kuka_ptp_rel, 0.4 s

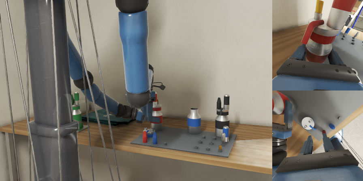R joints -23 8 101 0 -107 -126, 455 -59 987, 3 1 -100, -52 -85 -2, 36. L joints -9 24 32 104 -44 57, 633 -23 915, 58 -77 -26, -80 -60 0, 71. Torso joints 830. Base. Camera -775 -730 1338, 85 51 -16, 51 -86 -3

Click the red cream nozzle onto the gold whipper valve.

R: PTP_REL {A1 -1.63, A2 -5.72, A3 -2.21, A4 -0.01, A5 6.47, A6 5.54}
L: PTP_REL {A1 0.02, A2 0.11, A3 -0.24, A4 0.10, A5 -0.05, A6 -0.15}
L: GRIP(59.8)
